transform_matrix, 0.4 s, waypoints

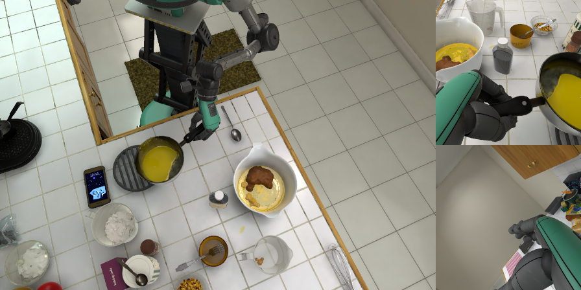R 365 95 670, 5 100 -6, 100 -4 3, 96, tips 15 -12 123, 21 106 124, 4 106 125, -13 107 122, -28 104 102. L 413 295 171, 42 -42 -80, -49 -85 18, 0, tips 15 -44 122, 21 -54 124, 5 -46 121, -12 -49 122, -28 -51 109. Camera 752 505 1063, -35 -13 -93, -38 92 2
right matrix: -0.023 0.999 0.045 0.365 0.057 -0.044 0.997 0.095 0.998 0.025 -0.056 0.670; gripper: 0.096; thumb: 0.015 -0.012 0.123; index: 0.021 0.106 0.124; middle: 0.004 0.106 0.125; ring: -0.013 0.107 0.122; little: -0.028 0.104 0.102
left matrix: 0.760 -0.493 0.423 0.413 -0.317 -0.850 -0.420 0.295 0.567 0.185 -0.803 0.171; gripper: 0.000; thumb: 0.015 -0.044 0.122; index: 0.021 -0.054 0.124; middle: 0.005 -0.046 0.121; ring: -0.012 -0.049 0.122; little: -0.028 -0.051 0.109

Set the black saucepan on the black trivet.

right matrix: -0.023 0.999 0.045 0.365 0.057 -0.043 0.997 0.095 0.998 0.026 -0.056 0.670
left matrix: 0.712 -0.584 0.390 0.437 -0.391 -0.791 -0.471 0.227 0.584 0.183 -0.791 0.112; thumb: 0.015 -0.072 0.108; index: 0.019 -0.030 0.112; middle: 0.004 -0.044 0.120
